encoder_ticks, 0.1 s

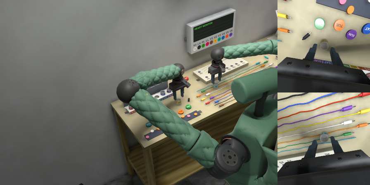R joints 129 77 -121 130 100 -90 66, 555 -406 66, -1 0 -100, 27 96 0, 45. L joints 120 15 -113 108 114 -69 67, 644 -114 65, 0 0 -100, 26 96 0, 45. Torso joints 442. Base. Camera -366 1003 1279, 63 -49 -61, -68 -72 -12
3511,2926,672,3522,3191,1022,2794,45,3411,2222,761,3276,3346,1263,2810,45,442,0,0,2048

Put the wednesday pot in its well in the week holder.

3510,2924,672,3523,3192,1023,2797,45,3411,2224,761,3278,3345,1264,2810,45,442,0,0,2048
